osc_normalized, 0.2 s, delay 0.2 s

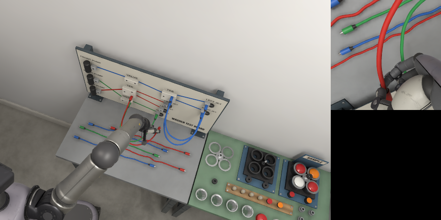R 499 -489 142, 17 -86 -47, 20 50 -84, 0, tips 15 30 90, 16 45 92, 5 38 53, -9 37 47. Base. Camera -23 -455 1443, 45 -3 -89, 15 -98 11

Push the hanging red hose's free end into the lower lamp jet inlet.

[0.056, 0.017, 0.004, -0.046, 0.022, 0.032, 1.00, 0.000, 0.000, 0.000, 0.000, 0.000, 0.000, 0.000, 0.000, 0.000, 0.000, 0.000, 0.000, 0.000, 0.000, 0.000]
